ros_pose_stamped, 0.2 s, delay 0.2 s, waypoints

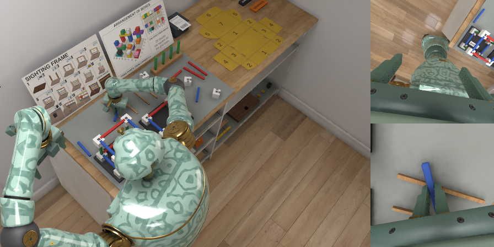R 474 -423 33, -1 0 -100, 96 28 -1, 11. L 326 123 556, 0 0 -100, 0 -100 0, 110. Base. Camera -213 461 1612, 19 -53 -83, -89 -45 9
right_pose: {position: {x: 0.4737, y: -0.4225, z: 0.0330}, orientation: {x: -0.599, y: -0.800, z: 0.001, w: 0.003}}
right_gripper: {position: 0.0108}
left_pose: {position: {x: 0.3259, y: 0.1232, z: 0.5560}, orientation: {x: 1.000, y: 0.001, z: -0.002, w: 0.001}}
left_gripper: {position: 0.1100}
base: {forward: 0.0000, left: 0.0000, turn_left: 0.000}

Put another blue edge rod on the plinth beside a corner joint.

right_pose: {position: {x: 0.4737, y: -0.4227, z: 0.0574}, orientation: {x: -0.598, y: -0.802, z: 0.001, w: 0.005}}
right_gripper: {position: 0.0000}
left_pose: {position: {x: 0.3253, y: 0.1234, z: 0.5562}, orientation: {x: 1.000, y: 0.001, z: -0.001, w: 0.001}}
base: {forward: 0.0004, left: 0.0002, turn_left: 0.000}
